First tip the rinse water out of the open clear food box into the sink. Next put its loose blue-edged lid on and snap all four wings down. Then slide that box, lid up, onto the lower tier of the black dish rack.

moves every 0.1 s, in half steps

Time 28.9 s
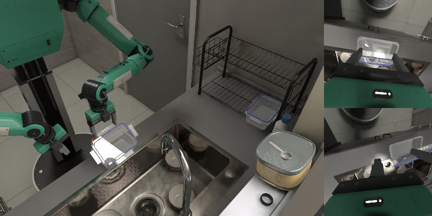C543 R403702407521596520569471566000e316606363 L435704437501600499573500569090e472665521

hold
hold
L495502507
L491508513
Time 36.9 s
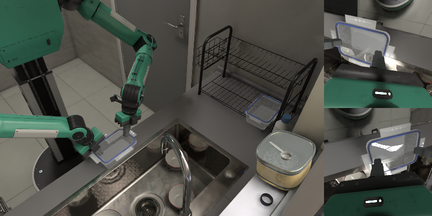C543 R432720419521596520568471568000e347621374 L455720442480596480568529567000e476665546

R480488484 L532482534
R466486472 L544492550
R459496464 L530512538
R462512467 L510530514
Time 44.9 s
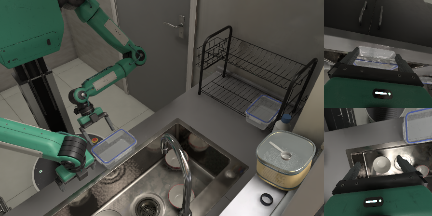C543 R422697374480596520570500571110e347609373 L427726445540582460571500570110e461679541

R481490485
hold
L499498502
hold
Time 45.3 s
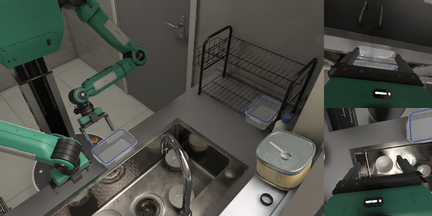C543 R419696372479596520570500571110e345608372 L427726445540582460571500570110e461679541

hold
hold
hold
hold
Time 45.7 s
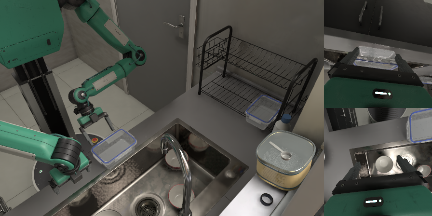C543 R419696372479596520570500571110e345608372 L427726445540582460571500570110e461679541

hold
L507498493
L515496486
L517496483
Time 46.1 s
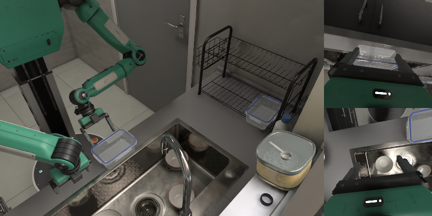C543 R419696372479596520570500571110e345608372 L428726444540582460571500570110e462679540

L515498486
L512498489
L508498491
R499498502 L503498495
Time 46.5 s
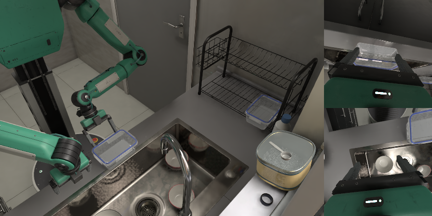C543 R420696372479596520570500571110e345608372 L431726441540582460571500570110e463678539

hold
hold
L499498502498500499460
hold
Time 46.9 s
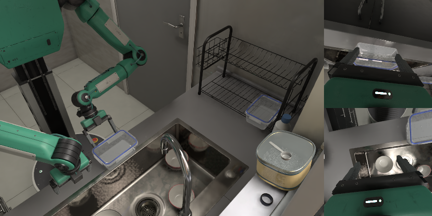C543 R420696372479596520570500571110e345608372 L432726440540582459571500570106e463678539

hold
hold
L499492502
L499478502e510492492
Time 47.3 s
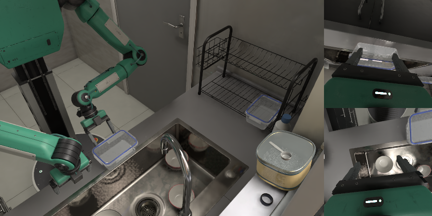C543 R420696372479596520570500571110e345608372 L432726441540582459571500570090e463678539

L500460500
L500446500
L497442501
L497452501
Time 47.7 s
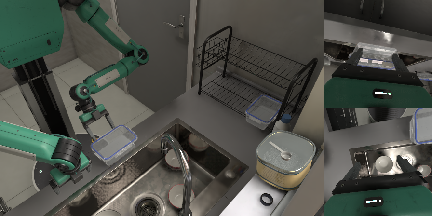C543 R420696372479596520570500571110e345608372 L432716440540582459571500570090e465676537

L497470501
hold
hold
hold
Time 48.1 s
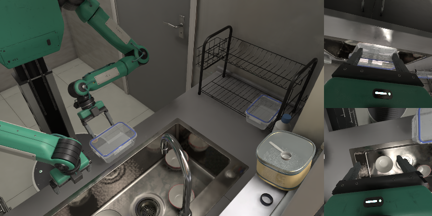C543 R420696372479596520570500571110e345608372 L432712440540582459571500570090e465676536

hold
L515498506500494500500
L534498511500486500500e512490508
L560498519498476499500e516486516
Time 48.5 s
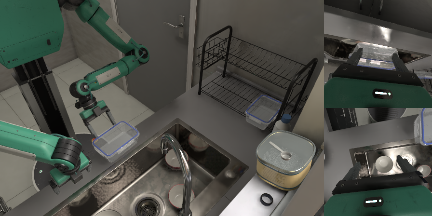C543 R420696372479596520570500571110e345608372 L435712441542582462568500573090e466675537

L581498524498468499500e516486523
L594498529500464500500e516486526
L594496529500462500500e514486522
L593496528499462497500e512488518
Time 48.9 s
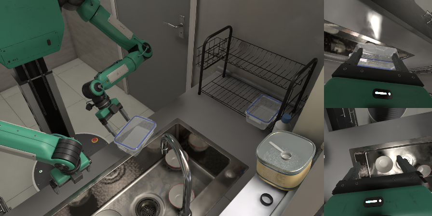C543 R420696372479596520570500571110e345608372 L454712446550583473547500588090e470672543

L593496528499462497500e511488515
L591498526500462500500e511488512
L591496526500462500500e510488510
L592496529499462497500e510488507
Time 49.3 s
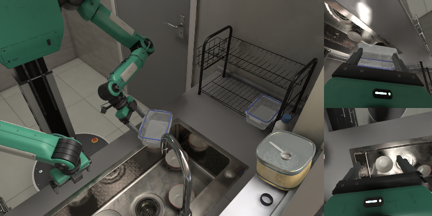C543 R420696372479596520570500571110e345608372 L475712452555583489520500598090e472669547

L592496529499462497500e509490504
L588498527498464499500e510490500
L590498528500464500500
L587496529500462500500
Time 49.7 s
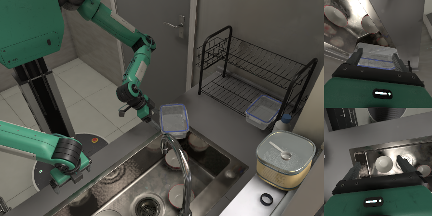C543 R420696372479596520570500571110e345608372 L495713457556583504492500600090e474667548

L587496529501462498500
L588496527501462498500
L588496527499462497500e511488476
L586496527498462499500e514486473
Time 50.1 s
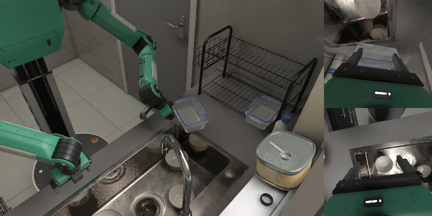C543 R420696372479596520570500571110e345608372 L512712462553583519467500594090e476665545

L586496527500464500500e512486469
L589498533500464500500e511486464
L591498536501466498500e512482465
L587498546501472498500e514480476
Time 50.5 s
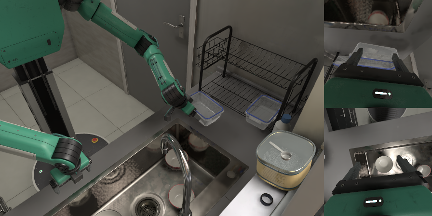C543 R420696372479596520570500571110e345608372 L535713469544583534440499580090e478662539

L586498555499480497500
L585500566499488497500
L580502570501494498500
L577500575
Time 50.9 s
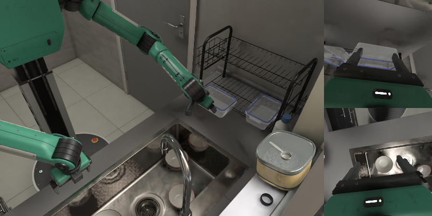C543 R420696372479596520570500571110e345608372 L554714482540583538431500573090e482658540

L573500574
L568500571e518478510
L560500561500500500500
L548500550
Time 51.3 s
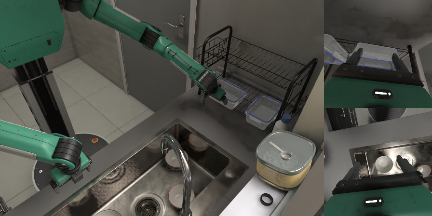C543 R420696372479596520570500571110e345608372 L569715497540583539431500573090e485654544

L534502538
L531500533
L529500532
L522502528
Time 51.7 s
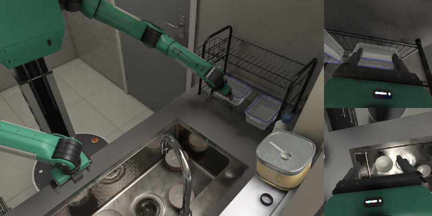C543 R420696372479596520570500571110e345608371 L578716505540583538431500573090e486652544

L514504519
L505502511
hold
hold
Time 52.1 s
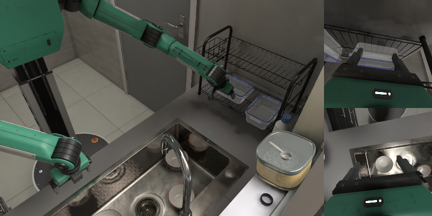C543 R420696372479596520570500571110e345608372 L580716507541583538431500573090e486651544

L496504502502500501520
hold
hold
hold
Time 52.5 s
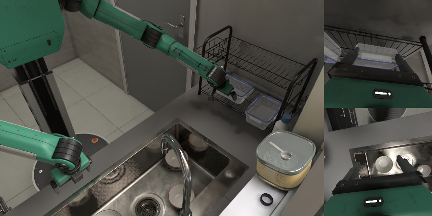C543 R420696372479596520570500571110e345608372 L580717507540583539431500573110e486652543

L490492493
L481492485
L468488473
L452480457
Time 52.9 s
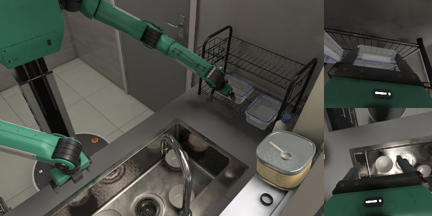C543 R420696372479596520570500571110e345608371 L577716504540583539431499573110e485652544

L443470446
L438462442e497502493
L438460442e500500490
L441460445e500502483
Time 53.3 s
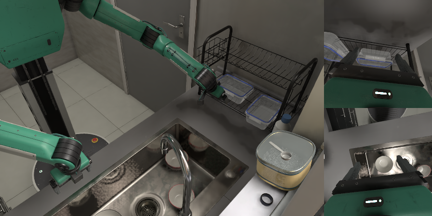C543 R420696372479596520570500571110e345608372 L564709492541583539432500573110e485653545

L451466454
L466476469
L480486484
L489492495
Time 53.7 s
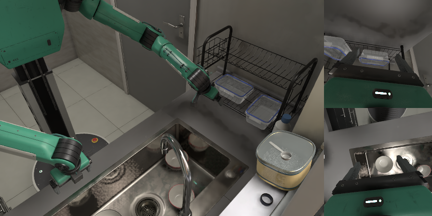C543 R420696372479596520570500571110e345608372 L557704485540583539431499573110e484654543

hold
hold
hold
hold
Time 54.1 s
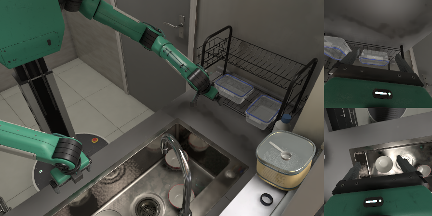C543 R420696372479596520570500571110e345608372 L556704485540583539431499573110e484654543

hold
hold
hold
hold
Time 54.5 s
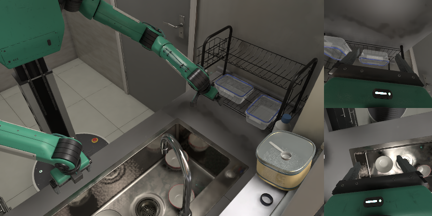C543 R420696372479596520570500571110e345608372 L556704485540583539431499573110e484654543

hold
hold
hold
hold
